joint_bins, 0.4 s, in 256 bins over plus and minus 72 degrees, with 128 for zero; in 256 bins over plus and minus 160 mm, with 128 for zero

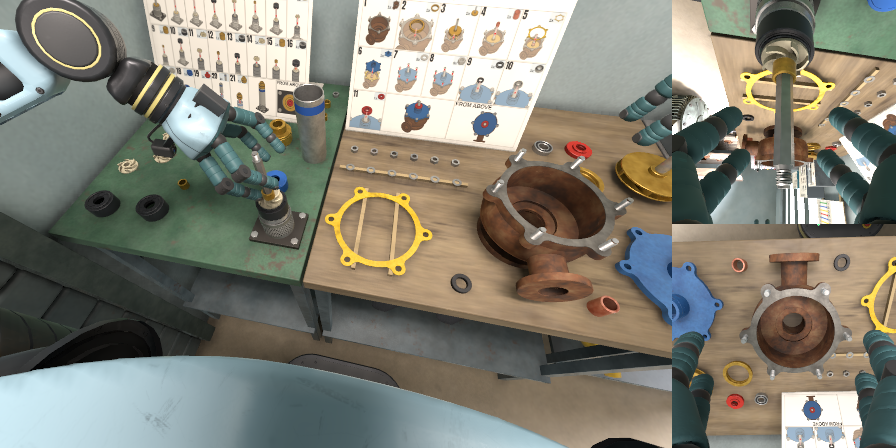R joints 137 61 -102 99 -62 115 132, 402 -299 1120, 0 0 -100, 0 100 0, 112, tips 19 -66 131, 19 66 131, -19 66 131, -19 -66 131. L joints 89 86 -74 130 122 -68 -126, 374 175 994, 11 -63 -77, 98 18 0, 62, tips 19 40 131, 19 -38 131, -19 -35 131, -19 35 131. Torso joints 605. Base. Camera 120 14 1290, 52 11 -85, 21 -98 0

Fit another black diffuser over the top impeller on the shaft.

128 128 128 128 128 128 128 255 128 128 128 128 128 128 128 128 128 128 128 128 133 141 136 125 133 119 134 151 128 128 128 128 128 128 128 127 127 128 129 127 128 128 128 128
